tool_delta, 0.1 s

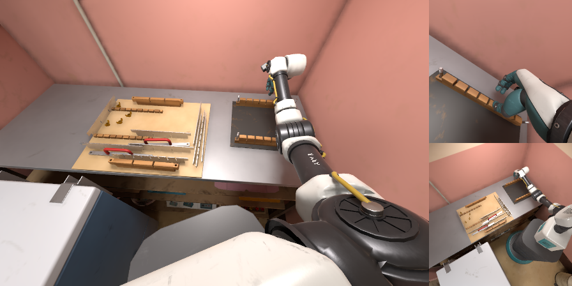R 293 493 689, -3 100 3, 8 -3 100, 25, tips 15 27 124, 23 67 126, 6 67 126, -10 40 66, -22 39 60. Base. Head -19 53. Camera 609, 1 81 58, 100 -1 0

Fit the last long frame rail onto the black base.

R500502502500500500501t500499500i500500500m500500500r500500500l501500499 B496502498
